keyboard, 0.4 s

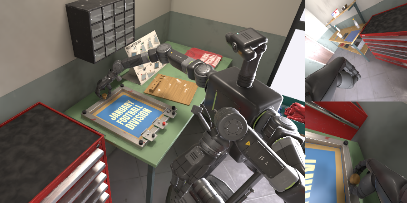R -273 920 1225, 1 100 1, -94 1 -33, 38, tips 15 20 124, 24 73 125, 6 73 125, -10 40 66, -21 39 60. L 108 574 373, 0 100 0, 87 0 49, 0, tips 13 -49 121, 21 -45 123, 5 -50 125, -12 -51 122, -28 -88 110. Base. Camera 975, 3 61 79, 100 -5 0

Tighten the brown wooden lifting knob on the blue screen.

R> a1 s1 q27
